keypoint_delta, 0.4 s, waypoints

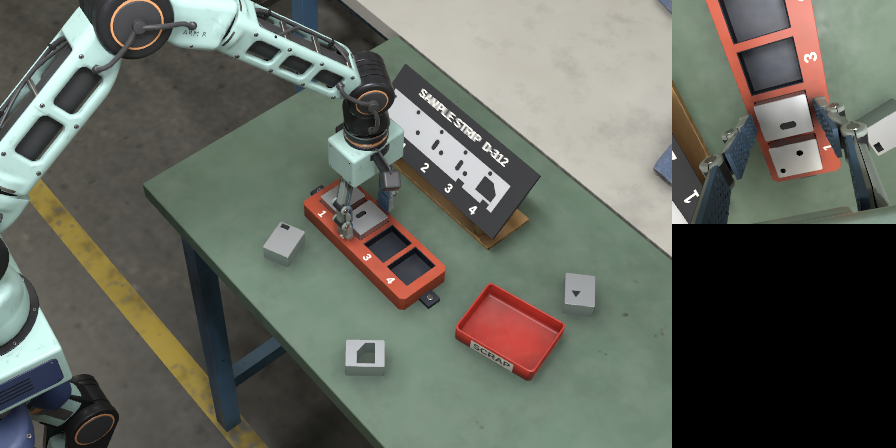R 37 1356 1049, 1 100 1, -77 1 -63, 68. Camera 1411, 0 80 60, 100 1 0

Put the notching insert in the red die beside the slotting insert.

R485469496503500506499500493
